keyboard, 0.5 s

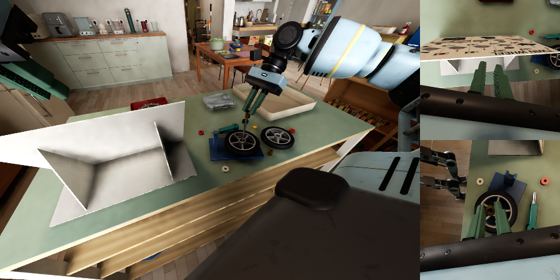R 130 243 406, -42 84 -34, -63 0 77, 17. L -239 87 203, -7 85 52, 99 0 12, 15. Base. Camera 431, 0 68 73, 100 0 0

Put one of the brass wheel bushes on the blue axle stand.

R> f29 x16
